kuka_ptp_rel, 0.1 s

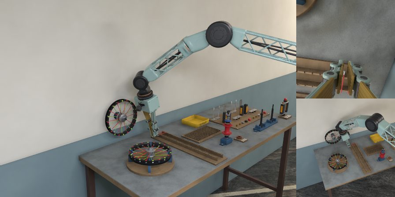R joints 13 71 57 -16 60 -54, 974 -296 58, -17 -20 -96, 76 -65 0, 10. Torso joints 260. Base. Camera 802 1319 733, 12 -95 -28, -99 -12 0

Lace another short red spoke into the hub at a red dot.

; hold
